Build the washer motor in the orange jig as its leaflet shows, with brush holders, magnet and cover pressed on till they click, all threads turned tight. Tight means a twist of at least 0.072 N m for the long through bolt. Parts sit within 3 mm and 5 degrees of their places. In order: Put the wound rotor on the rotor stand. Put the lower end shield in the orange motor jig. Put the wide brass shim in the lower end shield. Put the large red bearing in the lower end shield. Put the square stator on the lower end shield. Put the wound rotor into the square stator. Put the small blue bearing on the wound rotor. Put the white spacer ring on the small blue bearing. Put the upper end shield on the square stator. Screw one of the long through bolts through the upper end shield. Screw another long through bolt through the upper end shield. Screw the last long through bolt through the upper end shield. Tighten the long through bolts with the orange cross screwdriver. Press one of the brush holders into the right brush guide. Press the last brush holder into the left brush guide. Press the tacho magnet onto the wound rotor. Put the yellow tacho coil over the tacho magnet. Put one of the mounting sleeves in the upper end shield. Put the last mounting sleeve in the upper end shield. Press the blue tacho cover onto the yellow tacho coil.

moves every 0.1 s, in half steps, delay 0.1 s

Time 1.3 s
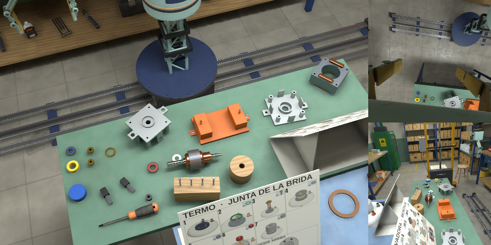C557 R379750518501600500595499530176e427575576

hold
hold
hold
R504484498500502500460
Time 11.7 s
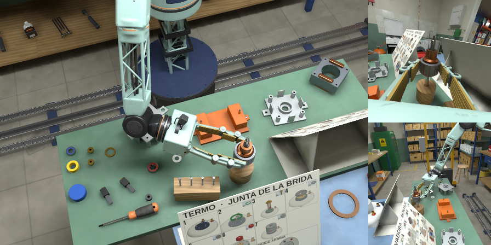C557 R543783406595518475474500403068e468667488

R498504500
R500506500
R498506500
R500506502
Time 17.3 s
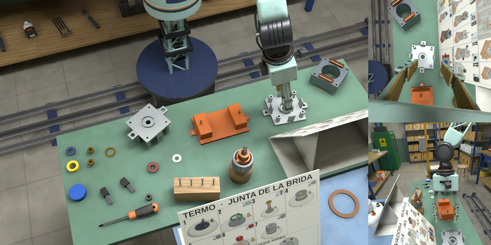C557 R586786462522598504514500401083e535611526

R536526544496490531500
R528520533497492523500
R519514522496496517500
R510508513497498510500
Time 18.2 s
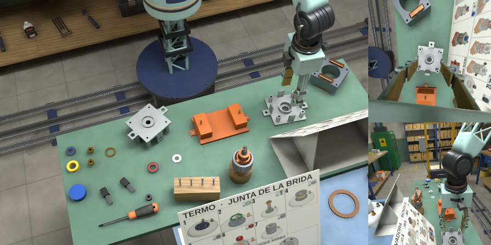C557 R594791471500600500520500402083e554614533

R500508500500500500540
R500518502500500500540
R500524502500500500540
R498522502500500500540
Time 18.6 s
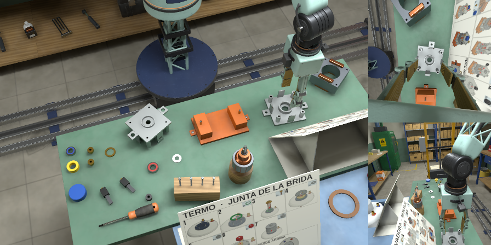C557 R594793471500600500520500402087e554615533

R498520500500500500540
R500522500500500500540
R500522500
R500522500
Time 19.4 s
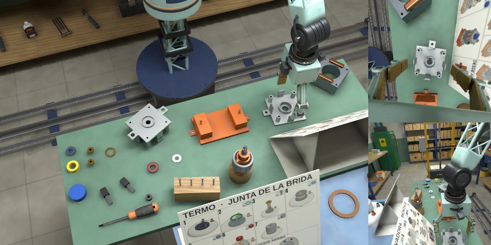C557 R594804472500600501520501402147e557622529

R500542500
R500528500
R500510502
R500504500
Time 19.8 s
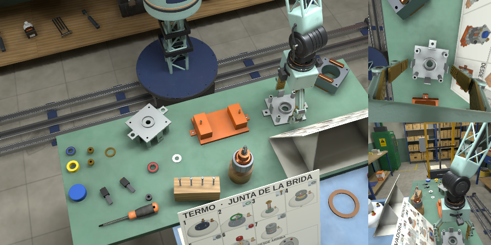C557 R594811472500600501520501402147e559628526

hold
hold
R500500500500500500462
hold
hold
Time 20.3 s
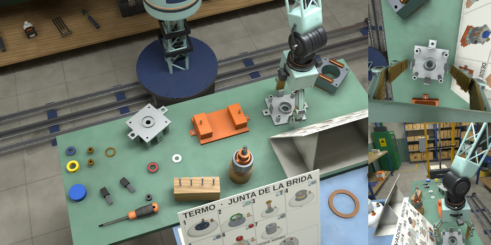C557 R594811472500600501520500402144e559628526

hold
hold
hold
R500492500
R500476500
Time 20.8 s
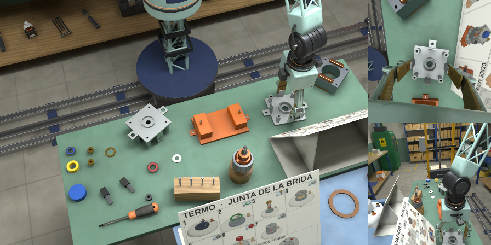C557 R594811472500600500520500402121e559628526

R494450499
R486422498
R469406492500498500500
R446410487
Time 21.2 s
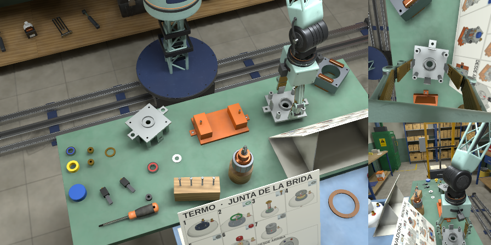C557 R593803471500600500520500402121e556621529

R423430479502496500500
R404454476502496500500
R394474473502496500500
R390488471502496502500
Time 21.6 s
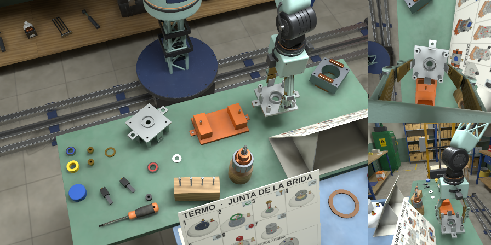C557 R578788468501600500523500403121e544610531

R388498472500494504500
R388500472
R392502473498496502500
R394504473500496502500
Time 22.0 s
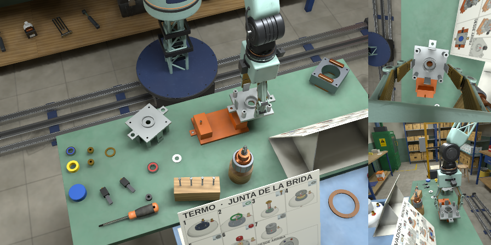C557 R555788462501600501527501404121e529608526

R404506476500496502500
R421506480
R444506487499498504500
R465508492
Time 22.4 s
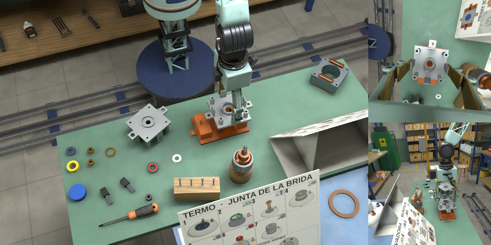C557 R536790456502600501529501404121e517609521

R481506496
R494502499
hold
hold
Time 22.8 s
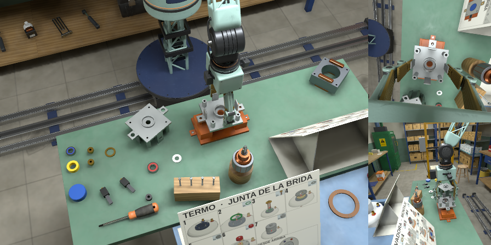C557 R531791455500600501530501405121e514610520

hold
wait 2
R502496500
hold
hold
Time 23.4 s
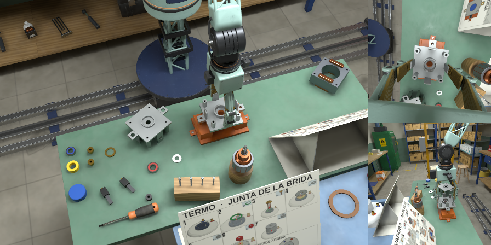C557 R531791455500600501530501405121e515610520

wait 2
R498500500
R498504500
R498508500
R500508500
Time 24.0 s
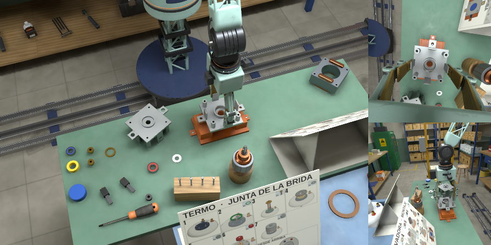C557 R531792455500600501530501405121e515610520

R500506500
R500506500
R500506502
R500508502
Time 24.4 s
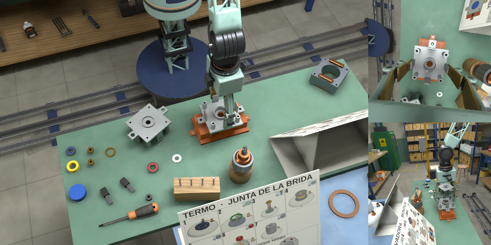C557 R531795455500600501530501405121e515612518

R500506500
R500506500
R500506500
R500508500
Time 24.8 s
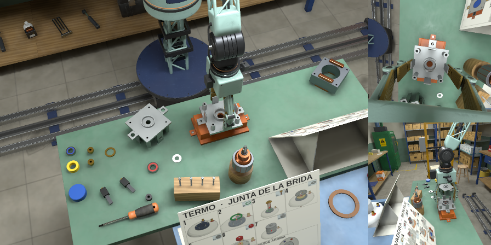C557 R531797455500600501530501405121e515614517

R500506500
R500506500
hold
R500496500
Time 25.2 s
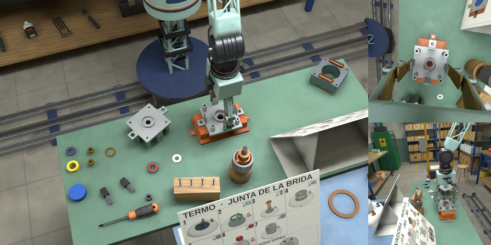C557 R531799455500600501530500405121e516615517

R500496500
hold
hold
hold
hold
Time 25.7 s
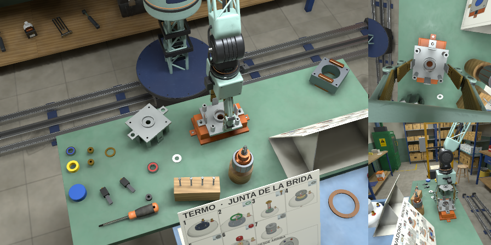C557 R531799455500600501530501405121e515615517

R500500500500500500516
hold
hold
hold
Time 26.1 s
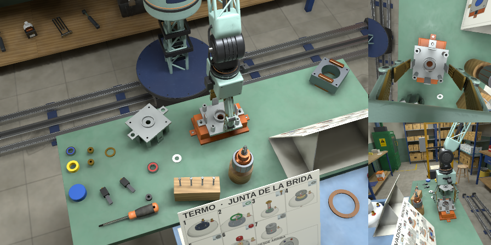C557 R531798455500600500530500405137e516614517

hold
R500490500
R500474500
R498454500
R494442499
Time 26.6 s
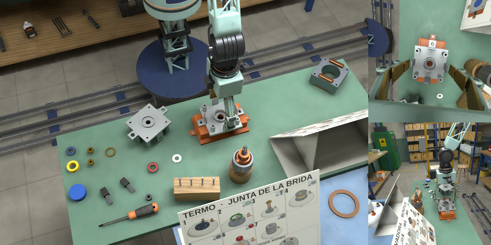C557 R531796455500600500530500405137e515613518

R475444495
R452454488
R425472481
R406488475
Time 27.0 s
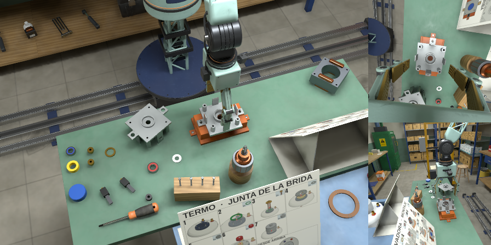C557 R526785454500600500530500405137e511606523

R396504473
R394512473
R394516473
R394518473
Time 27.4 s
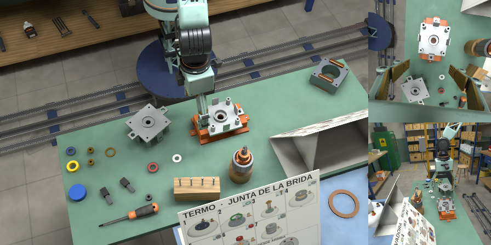C557 R503785448501600501530501405137e494608518

R394520473
R394520473498500502500
R394518471
R396520473
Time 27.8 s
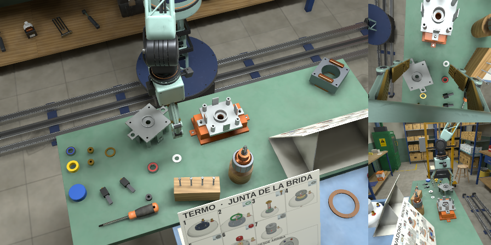C557 R482789442501600501530501405137e480613514

R396518473
R396520475
R394520473
R394518473
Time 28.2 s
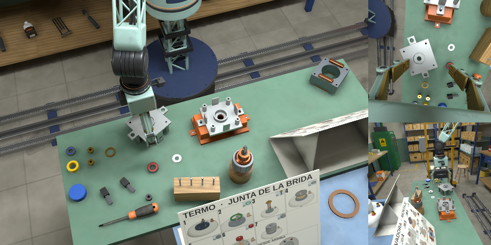C557 R463792437501600501530501405137e470617511

R398518474
R404518474
R417516478
R431512482
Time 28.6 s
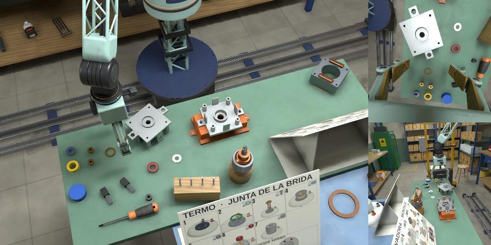C557 R442796431502600501530501405137e457625508

R450508488
R469506492
R483504494
hold
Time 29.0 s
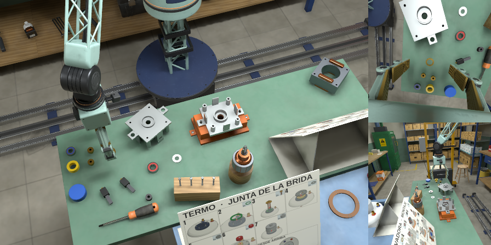C557 R431798428501600501530501405137e450629507

hold
hold
R502508500500500500460
R500518500500500500460
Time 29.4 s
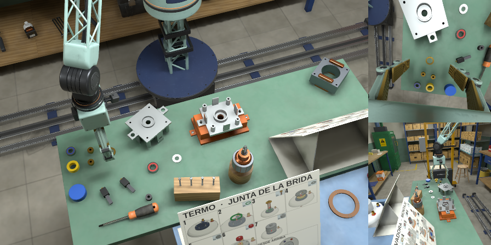C557 R430798428500600500530500405137e450629507

R500524500500500500460
R500524500498500500460
R500522500498500500460
R500524500500500500460
